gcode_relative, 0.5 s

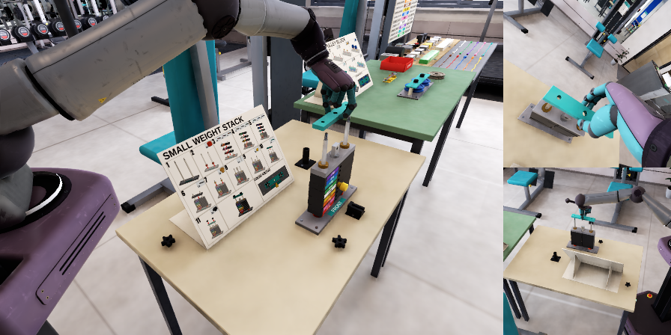R 497 -531 328, 1 0 -100, -59 -81 -1, 26, tips 15 27 124, 24 67 126, 7 67 125, -10 43 56, -22 42 51. Base. Camera -231 -385 640, 82 10 -56, 8 -100 -5

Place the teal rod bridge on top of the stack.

G91 G1 X-1.5 Y-5.0 Z-3.2 A0.0 B0.0 C0.0 S10.6
